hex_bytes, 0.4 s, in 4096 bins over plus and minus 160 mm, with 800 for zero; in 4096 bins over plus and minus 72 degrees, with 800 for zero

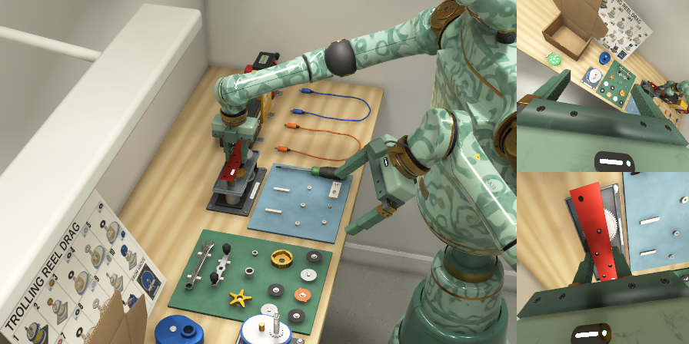R -73 1283 1653, 2 100 -1, 97 -2 -26, 33. L 143 879 1012, -67 73 11, -8 -21 97, 110. Base. Camera 1396, -1 63 78, 100 1 0

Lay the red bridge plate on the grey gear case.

7FB80281D800800800FFA800800800800800800000800800800
